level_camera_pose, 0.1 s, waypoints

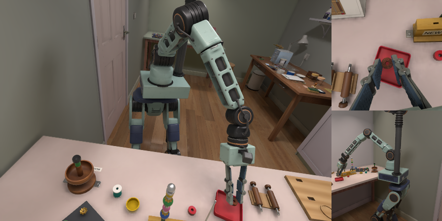R 307 534 317, 9 87 -49, -98 0 -18, 25. Base. Camera 1389, 7 55 83, 99 -13 0
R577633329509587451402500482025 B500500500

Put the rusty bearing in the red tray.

R576637330508587451401500484020
